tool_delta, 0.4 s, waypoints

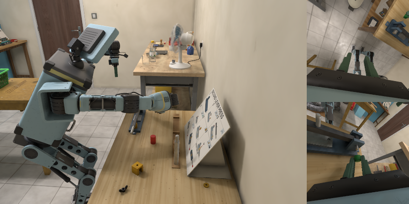R -26 678 1342, -66 50 56, 6 -71 70, 19. L -276 522 1563, 3 98 -19, 17 -19 -97, 39. Base. Camera 732, 0 43 90, 100 1 0

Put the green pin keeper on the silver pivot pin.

R505500503499500500491 L500500500 B500500500
